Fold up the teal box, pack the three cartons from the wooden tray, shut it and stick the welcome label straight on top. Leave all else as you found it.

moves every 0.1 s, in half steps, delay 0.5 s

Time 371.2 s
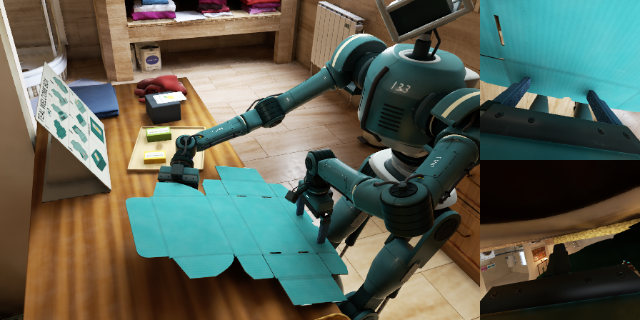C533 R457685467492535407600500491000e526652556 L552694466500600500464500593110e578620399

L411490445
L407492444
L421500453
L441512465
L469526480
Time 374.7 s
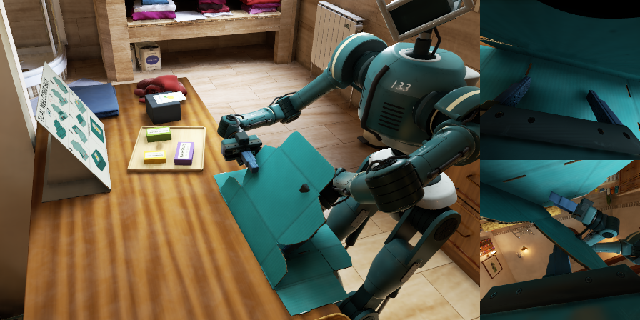C533 R514662486535509407594500535000e544666590 L526688450426561472464500593110e572611405

R416462468
R397460461 L502516498501500492500
R388474459500504500500 L502518498505500485500
R383494462500508500500 L503518496509500475500
R379516482500518500500 L503518496512500466500
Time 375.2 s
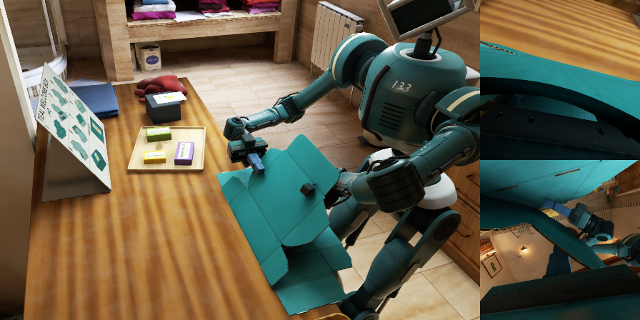C533 R515663486535508407593500536000e548667593 L526688450426561472464500593110e572611405

R383528505501522504500 L503520496514500460500
R412536522506512521500 L502520498514500458500
R450538529513496539500 L502520498516500458500
R480536529518484548500 L505520497516500458500
R495532528518478548500 L505520497514500458500
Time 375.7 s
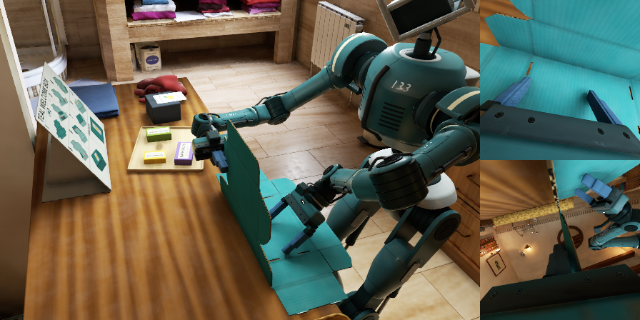C533 R489657477533508406594500533000e532659575 L525688450432569474464500593110e573609404

R500530524518474548500 L504520499514500460500
R502530525520474548500 L504520499513500462500
R502530525520474548500 L504520499513500462500
R501530527520474548500 L504520499513500464500
R499530526518474548500 L504518499512500470500
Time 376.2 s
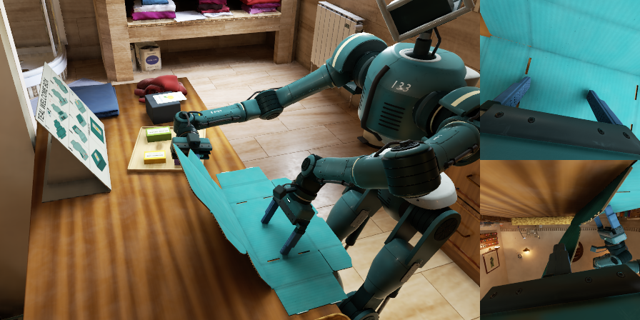C533 R474665483529525408591524535000e525651568 L525689450460590485464500593110e576600401

R500530524518474548500 L504518499509498475500
R508542514518474544500
R516552499515478539500
R524556480508488524500
R526548470502496509500
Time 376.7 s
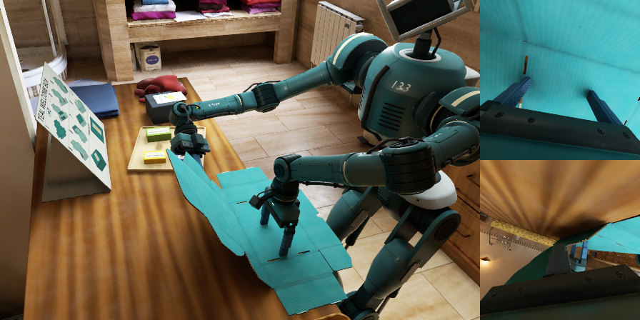C533 R474673490532553421562550560000e522645570 L525690450492600497464500593110e574599403

R518530477 L504516499500498498500
hold
R500502498
hold
hold
